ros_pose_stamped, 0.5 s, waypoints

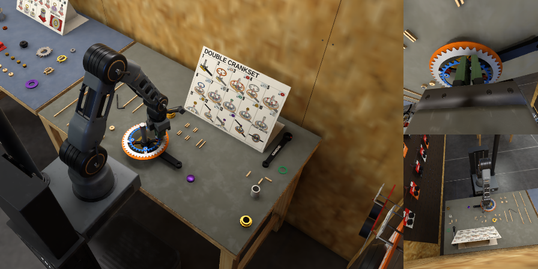R 399 -17 76, 0 0 -100, -34 -94 0, 8. Base. Camera -302 -723 1273, 51 36 -78, 58 -82 0
pose: {position: {x: 0.3992, y: -0.0172, z: 0.0762}, orientation: {x: -0.985, y: 0.173, z: -0.001, w: 0.000}}
gripper: {position: 0.0075}
base: {forward: 0.0000, left: 0.0000, turn_left: 0.000}

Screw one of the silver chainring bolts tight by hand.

pose: {position: {x: 0.3862, y: -0.0268, z: 0.0760}, orientation: {x: -0.731, y: 0.683, z: -0.002, w: 0.002}}
gripper: {position: 0.0005}
base: {forward: -0.0002, left: 0.0000, turn_left: 0.000}
